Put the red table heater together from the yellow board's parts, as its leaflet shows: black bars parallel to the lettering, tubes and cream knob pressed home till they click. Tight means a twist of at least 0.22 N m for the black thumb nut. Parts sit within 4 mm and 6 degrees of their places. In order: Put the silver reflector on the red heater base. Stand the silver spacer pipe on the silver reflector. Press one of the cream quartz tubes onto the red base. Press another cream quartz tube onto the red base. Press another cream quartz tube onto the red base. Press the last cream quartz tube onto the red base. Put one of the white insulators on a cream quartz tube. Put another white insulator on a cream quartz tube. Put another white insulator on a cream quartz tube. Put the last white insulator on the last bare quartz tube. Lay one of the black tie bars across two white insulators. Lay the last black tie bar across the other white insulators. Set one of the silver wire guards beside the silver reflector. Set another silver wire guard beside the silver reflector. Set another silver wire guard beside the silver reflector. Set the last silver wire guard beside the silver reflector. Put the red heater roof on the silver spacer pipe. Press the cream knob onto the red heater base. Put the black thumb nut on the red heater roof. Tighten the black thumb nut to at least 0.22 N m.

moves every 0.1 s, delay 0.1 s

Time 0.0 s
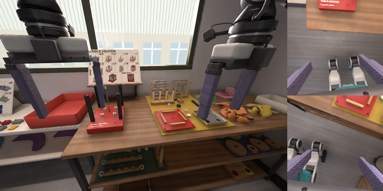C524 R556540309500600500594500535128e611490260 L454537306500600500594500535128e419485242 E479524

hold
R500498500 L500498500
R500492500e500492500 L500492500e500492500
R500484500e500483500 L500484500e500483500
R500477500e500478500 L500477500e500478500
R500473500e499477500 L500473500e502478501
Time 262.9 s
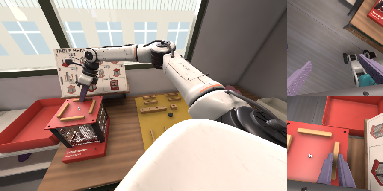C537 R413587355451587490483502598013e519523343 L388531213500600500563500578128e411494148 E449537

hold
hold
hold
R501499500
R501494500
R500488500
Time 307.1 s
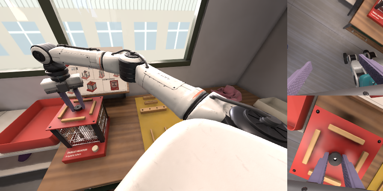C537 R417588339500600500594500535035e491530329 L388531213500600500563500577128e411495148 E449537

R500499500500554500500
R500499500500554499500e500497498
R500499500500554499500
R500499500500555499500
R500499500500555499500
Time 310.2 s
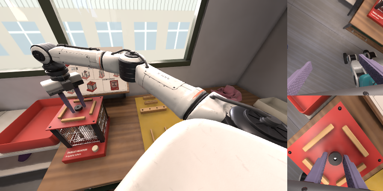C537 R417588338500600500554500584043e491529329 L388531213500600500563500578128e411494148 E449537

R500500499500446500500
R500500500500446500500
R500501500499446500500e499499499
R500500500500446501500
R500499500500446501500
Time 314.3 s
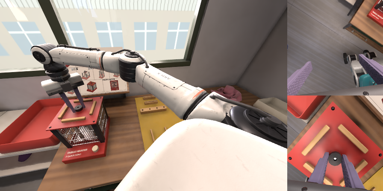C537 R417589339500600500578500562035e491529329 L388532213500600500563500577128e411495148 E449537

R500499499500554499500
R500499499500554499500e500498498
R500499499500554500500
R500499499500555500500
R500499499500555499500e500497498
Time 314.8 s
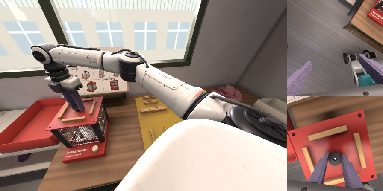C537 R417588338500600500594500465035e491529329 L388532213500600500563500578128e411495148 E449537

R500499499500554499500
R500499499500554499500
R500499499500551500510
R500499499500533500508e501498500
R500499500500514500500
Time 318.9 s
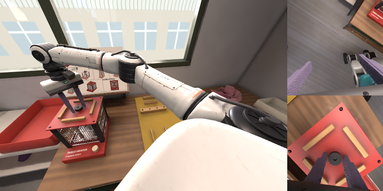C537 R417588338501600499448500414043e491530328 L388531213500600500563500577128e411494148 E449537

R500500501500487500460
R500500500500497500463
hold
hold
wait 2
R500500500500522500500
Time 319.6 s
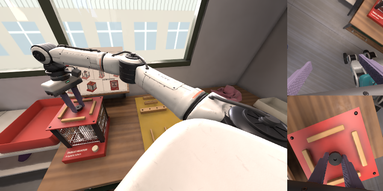C537 R417588338500600500467500406034e491531329 L388532213500600500563500577128e411495148 E449537

R500500500500543500500e499497500
R500500500500551499500
R500500500500552499500
R500500500500552500500
R500500500501552500500e501497501
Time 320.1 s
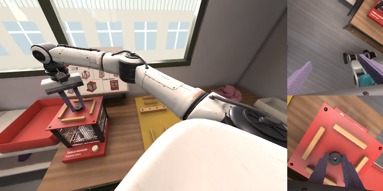C537 R417588338500600499414500450034e491530329 L388531213500600500563500578128e411494148 E449537

R500500500501552499500
R500500500500552499500
R500499500500552499500
R500499500500551499500e498497498
R500499500500551499500
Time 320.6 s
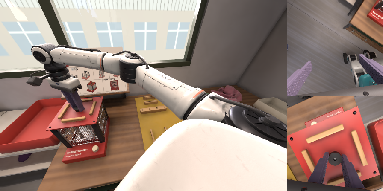C537 R417588338500600500410500544034e491531329 L388532213500600500563500577128e411495148 E449537

R500499500500552499500
R501499500500552499500
R501499500500552499500e498497498
R501499500499552499500
R500499500499552500500
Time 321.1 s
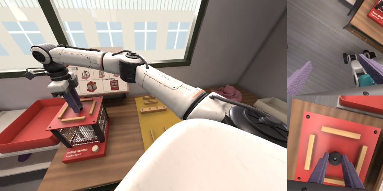C537 R417588338500600500486500599034e491530329 L388532213500600500563500578128e411495148 E449537

R500499500500552500500
R500499500500552500500e501497500
R500499499500552500500
R500499499500550500500
R500499499500541499500
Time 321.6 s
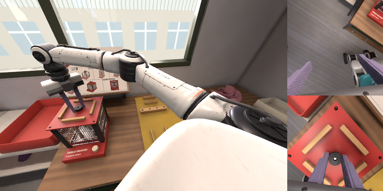C537 R417588338500600500574500567034e491529329 L388532213500600500563500577128e411495148 E449537

R500499499500531499500
R500499499500522500500
R500499499500514500500
R500499499500507500500
hold
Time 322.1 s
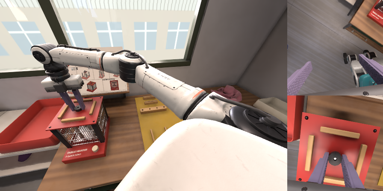C537 R417588338500600500598500519034e491530329 L388532213500600500563500577128e411495148 E449537

hold
R500499499500512500500e501496500
R500499499500524500500
R500499499500528500500
R500499499500529500500
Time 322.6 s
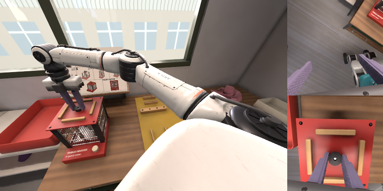C537 R417589338500600500600500499034e491529329 L388532213500600500563500577128e411495147 E449537

R500499499500529499500
R500499499500527499500
R500499500500521500500
R501499501500515500500e501496500
R501499501500508500500
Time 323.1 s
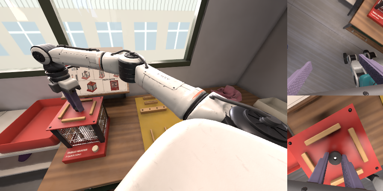C537 R417589338501600499588499453034e491530328 L388532213500600500563500578128e411495148 E449537

hold
hold
hold
R501499501500501500512
hold
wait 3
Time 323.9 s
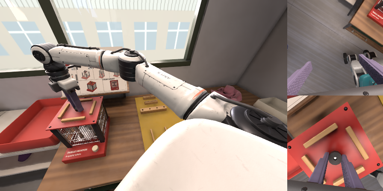C537 R417588338500600499585499447034e491528328 L388531213500600500563500577128e411494148 E449537

hold
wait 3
R500499500
R500496500
R500485499
R502475499500500500503
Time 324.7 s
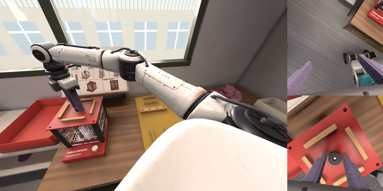C537 R417587339500600499585499447046e491528328 L388531213500600500563500577128e411494148 E449537

R510472497
R521475494500498500508
R534481490500497500500
R543485487500497500505
R546486485500496499500e542492522
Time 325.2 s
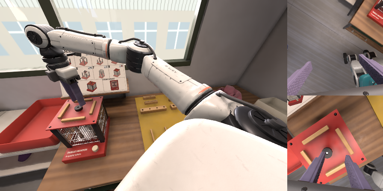C537 R426574336500600500586500449054e500522334 L388531213500600500563500577128e411494148 E449537

R547486484499496499505
R547487485499496499500
R547487486499496499505e538495512
R545488486499497499500e538488507
R541489486499497499500e534489504
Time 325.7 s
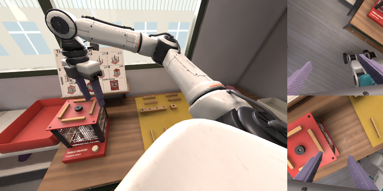C537 R451567328499600500589501455069e522519343 L388532213500600500563500577128e411495148 E449537

R530492490
R519495494499498499500
R509498497
hold
hold
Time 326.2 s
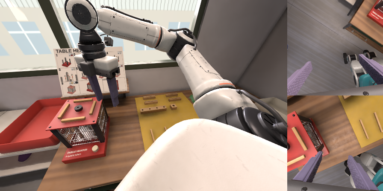C537 R465563323499600500591500459069e534516345 L388531213500600500563500578128e411495148 E449537

hold
hold
R500500500
hold
hold
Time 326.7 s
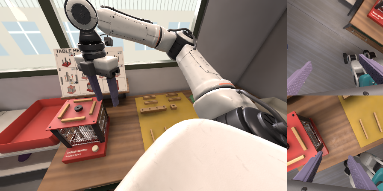C537 R465563323500600499591500459069e534516345 L388531213500600500563500577128e411495148 E449537

hold
hold
hold
hold
hold
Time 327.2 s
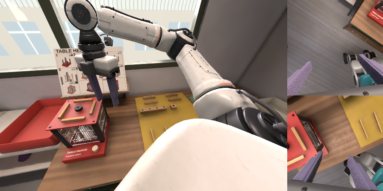C537 R465563323500600499591500459069e534516345 L388531213500600500563500577128e411495148 E449537

done
